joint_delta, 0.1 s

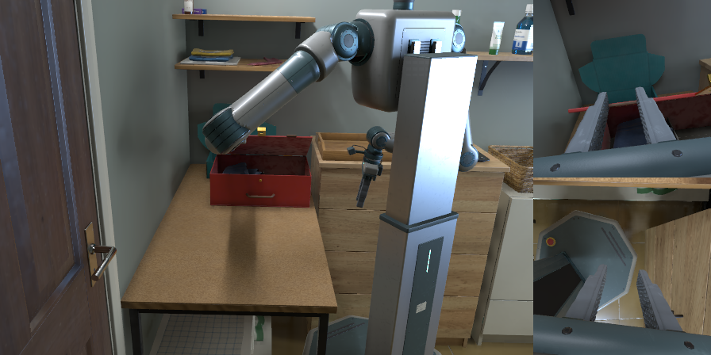R joints -11 18 -67 129 -9 -101 15, 171 -13 869, 14 8 -99, 76 -64 6, 44. L joints -10 60 -22 111 45 7 4, 567 333 1083, 84 -51 -15, -52 -85 0, 40. Torso joints 945. Base. Camera -1041 1154 1548, 80 -49 -34, -52 -86 2

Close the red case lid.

L489503475472487543502495 B500500500
